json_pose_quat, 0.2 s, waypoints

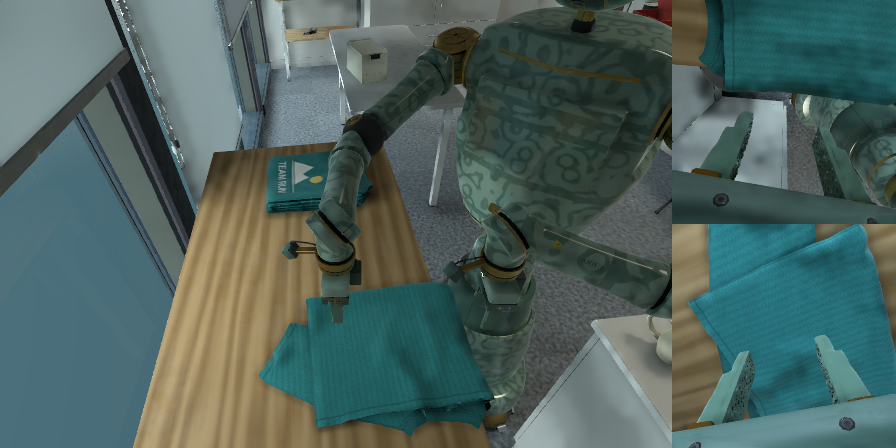R 584 -101 995, 0 0 -100, -73 -68 0, 54. L 396 107 990, 0 1 -100, -73 -68 0, 54. Base. Camera 878 234 1617, -49 -55 -68, -72 69 -4
{"right": {"position": [0.584, -0.101, 0.995], "rotation": [0.001, -0.917, 0.398, -0.001], "gripper": 0.054}, "left": {"position": [0.396, 0.107, 0.990], "rotation": [0.003, -0.918, 0.398, 0.002], "gripper": 0.054}, "base": [0.000, 0.000, 0.000]}

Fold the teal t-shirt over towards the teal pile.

{"right": {"position": [0.585, -0.101, 0.994]}, "base": [0.020, -0.003, 0.033]}
